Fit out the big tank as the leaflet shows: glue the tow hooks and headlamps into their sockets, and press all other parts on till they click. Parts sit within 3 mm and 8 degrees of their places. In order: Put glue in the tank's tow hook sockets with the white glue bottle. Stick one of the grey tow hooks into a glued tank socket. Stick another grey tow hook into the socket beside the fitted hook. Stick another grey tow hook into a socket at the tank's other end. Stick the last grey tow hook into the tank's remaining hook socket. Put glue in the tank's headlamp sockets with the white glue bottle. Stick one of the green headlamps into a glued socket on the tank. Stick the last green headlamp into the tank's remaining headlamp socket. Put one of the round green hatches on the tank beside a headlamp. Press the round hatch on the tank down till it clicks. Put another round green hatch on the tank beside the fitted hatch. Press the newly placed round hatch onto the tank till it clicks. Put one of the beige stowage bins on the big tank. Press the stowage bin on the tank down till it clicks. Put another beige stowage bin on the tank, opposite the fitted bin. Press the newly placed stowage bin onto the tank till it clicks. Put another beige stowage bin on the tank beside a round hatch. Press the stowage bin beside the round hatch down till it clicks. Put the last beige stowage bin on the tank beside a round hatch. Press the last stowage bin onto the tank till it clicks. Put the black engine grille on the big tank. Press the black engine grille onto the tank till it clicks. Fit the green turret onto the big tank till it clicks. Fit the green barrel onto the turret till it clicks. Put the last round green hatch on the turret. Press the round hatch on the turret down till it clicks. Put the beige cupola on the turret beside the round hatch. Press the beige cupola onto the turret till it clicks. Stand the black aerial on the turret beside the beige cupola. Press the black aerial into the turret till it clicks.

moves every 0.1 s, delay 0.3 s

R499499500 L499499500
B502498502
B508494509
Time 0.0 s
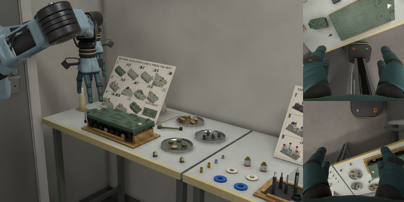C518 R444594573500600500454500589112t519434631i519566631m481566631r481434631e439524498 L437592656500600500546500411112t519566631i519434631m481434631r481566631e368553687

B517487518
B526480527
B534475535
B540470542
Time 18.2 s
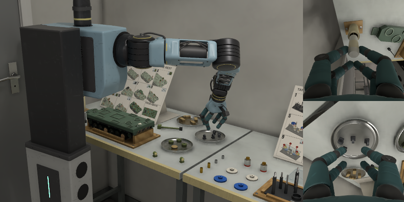C518 R564649643488595528407500462031t519477631i519524631m481524631r481476631e560557563 L401631735484597484569500427017t519517631i519484630m481493628r481508628e362564685

L499503498503500496500
L498504497504500495500
L498505497503500496500
L497505497502500497500
L497505498
L499504499499500501500
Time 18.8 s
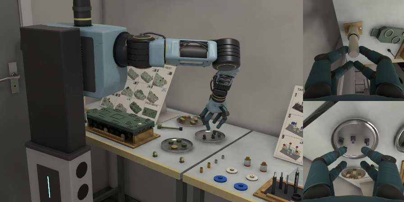C518 R564649643488595528407500462031t519477631i519524631m481524631r481476631e560557563 L401632735487598487569499427017t519517631i519484630m481493628r481508628e360564683

L501503500497500503500
L502503501496500504500
L502503501496500504500
L502504501497500503500
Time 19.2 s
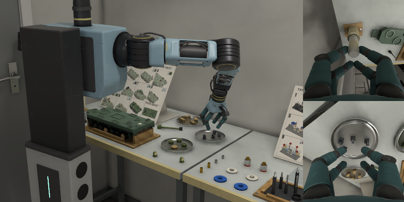C518 R564649643488595528407500462031t519477631i519524631m481524631r481476631e560557563 L400634734489599488569499427017t519517631i519484630m481493628r481508628e358565682

L501504500498500503500
hold
hold
hold
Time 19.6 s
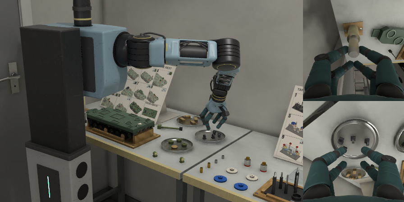C518 R564649643488595528407500462031t519477631i519524631m481524631r481476631e560557563 L401635735485597483569498427017t519517631i519484630m481493628r481508628e363566685

R499510499t500504501i500495500m500495500r500505500
R499520500 L500499499
R500524500t500505500i500495500m500495500r500505500
R500520500t500506500i500495500m500495500r500505500
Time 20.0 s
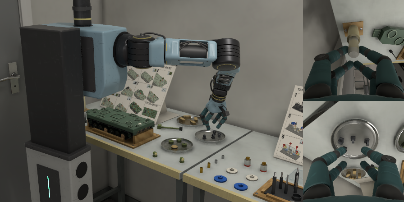C518 R564649643488595528407500462031t519477631i519524631m481524631r481476631e560557563 L401636735483597482569499427017t519517631i519484630m481493628r481508628e364566685

R500512499t500502499i500498499m500498499r500502499
Rt500505499i500493498m500493498r500507498
Rt500502500i500497500m500497500r500503500
Rt500503499i500496499m500496499r500504499
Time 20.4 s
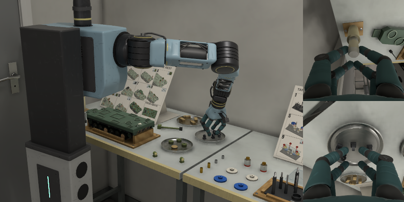C518 R564657644488595528407500462018t519483631i519518631m481518631r481482631e559560566 L401636735483597482569499427017t519517631i519484630m481493628r481508628e364566685

Rt500505498i500492497m500492497r500508497
Rt500504501i500497501m500497501r500503501 Lt500495499i500509497m500501500
R499500499501501500500t500502501 L500500499t500498500i500503499m500501500r500499500
R499501499t500497501i500504502m500500502r500500502 L500501499t500501500i500499500m500499500r500501500
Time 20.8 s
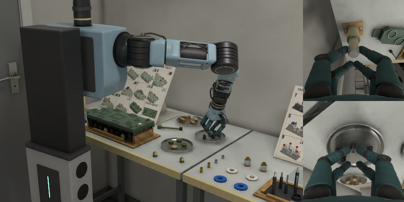C518 R564658643488595528407500462010t519487630i519513630m481513630r481487630e559561566 L401636735483597482569499427017t519517631i519484630m481493628r481508628e364566685

Rm500497501r500503501 L500500499t500503499i500497500m500497500r500503500
Rm500495500r500505500 L499497499t500505499i500495500m500495500r500506500
Rm500495500r500505500 L499487499t500516500i500484500m500480502r500520502
R498498500t500502500i500496499m500497499r500503499 L499477499t500512501i500487501m500480503r500520503e498489501
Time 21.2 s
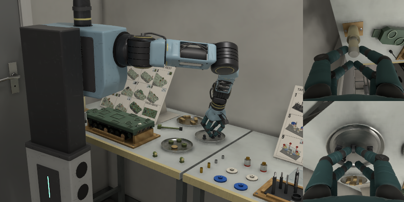C518 R564658643489595529407500463008t519488631i519512631m481510631r481490631e559561566 L401636735483597482569499427020t519518631i519482631m481493628r481508628e364566685

R492487501500499500500t500506498i500490496m500492496r500508496 L501472499500500501500i500491500m500483502r500516502
R482476504500498500500t500504500i500495500m500497500r500503500 L501474499500500502500m500490501r500509501
R464470508500496500500t500503501i500497501 L501483500
R446470513500495500500t500501500i500499500m500496498r500504498
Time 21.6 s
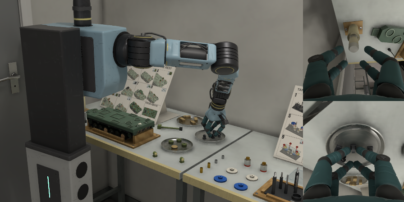C518 R564658644489595529407500463008t519487631i519512631m481507631r481493631e559561566 L401631735483597483569499427045t519531631i519470631m481476630r481525630e363565685

R434473516500493500500t500505497i500491495m500489494r500511494
R429477518500493500500t500509495i500485492m500484491r500516491e498487524 Lr500501500e502500501
R427481518500492500500t500508496i500487493e496488531
R427483517500492501500t500509496i500487494m500484492r500516492e493489538 Lm500499500
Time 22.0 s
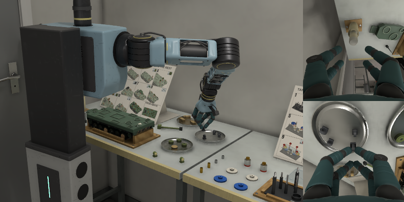C518 R550648647488595529409501459003t519490631i519509631m481506631r481494632e560556565 L401626735481597483569500427047t519532631i519468631m481469631r481531631e364562685

R426485517500492501500 L500499498
R426487517500493501500
R426489517500493501500
R426489518500492501500
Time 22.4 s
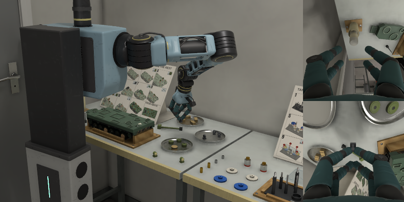C518 R525641653486595527413501451001t519491630i519508630m481505631r481495631e558552574 L401626735481597483569500427047t519532631i519468631m481469631r481531631e364562686

R426490518500492501500e473499551
R426491517500492500500e469498551
R426492517501493500500e462500550 Le503503501
R426492517501493501500e458503548
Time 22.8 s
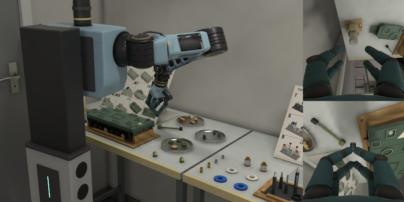C518 R499637660483595525418500443001t519491630i519508630m481505631r481495631e553551591 L401626735481597483569500427047t519532631i519468631m481468631r481531631e364562686

R426494517501492501500
R426494518501492501500
R427496518501492501500
R427497517501493501500
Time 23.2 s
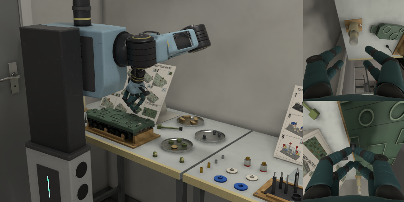C518 R472635667481595524423501436001t519491630i519508630m481505631r481495631e540550609 L401626735481597482569500427047t519532631i519468631m481468631r481531631e364562686

R430500516500493501500
R435502515501493501500
R449506512501495500500
R465507508
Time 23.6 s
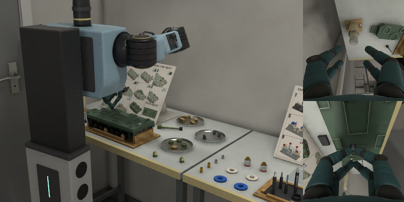C518 R446634673479595521430500429001t519491630i519508630m481505631r481495631e522554622 L401626735481597483569500427047t519532631i519468631m481468631r481531631e363563685

R482506504501498501500
R494503502501499501500
hold
hold
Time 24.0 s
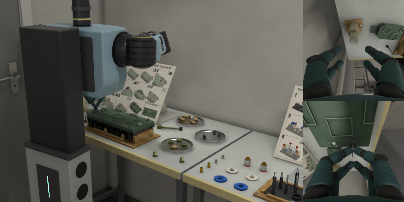C518 R429636677478595520434500425001t519491630i519508630m481505631r481495631e504559628 L401626735481597483569500427047t519532631i519468631m481468631r481531631e364563685

hold
R499503500495500494500t500507498i500488495m500486493r500514493
R497505501491499488500t500505498i500491496m500488494r500512494e467509503
R496505500490499488500t500504499i500493497m500490496r500510496e469516500
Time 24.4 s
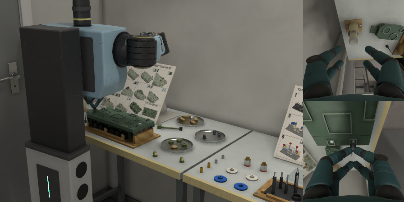C518 R428636678477595520434500425001t519491630i519508630m481505631r481495631e503560628 L401626735481597482569500427047t519532631i519468631m481468631r481531631e364563686

Rt500503498i500494497m500491496r500509496e480518500
R500501499498500497500t500503499i500495498m500492497r500508497
Rt500503499i500496498m500493497r500507497
R501500499t500502499e496506500
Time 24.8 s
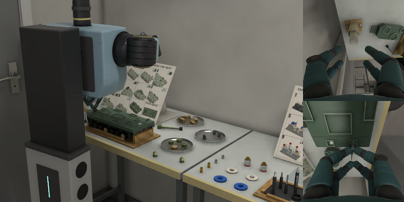C518 R427638678487599511435500424001t519490630i519508630m481506631r481494631e495562629 L401626735481597482569500427047t519532631i519468631m481468631r481531631e364562685

R500500498i500497499m500494497r500506497
hold
hold
Rt500502500
